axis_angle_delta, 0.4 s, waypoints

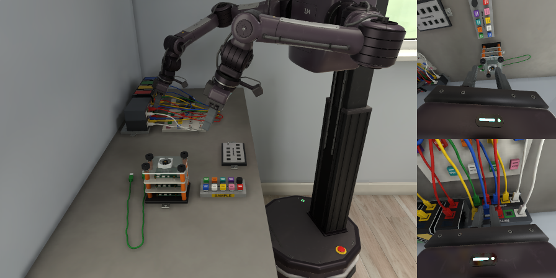R 671 -282 93, 40 -11 -91, 26 96 0, 13. L 555 294 249, 34 -17 -93, 47 88 1, 40. Base. Camera 734 1112 640, -19 -86 -47, -97 23 -3

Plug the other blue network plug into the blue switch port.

right position: 1.0 -0.4 0.1; gripper: 0.0
left position: 0.0 0.0 0.0
base: 0.0 0.0 0.0
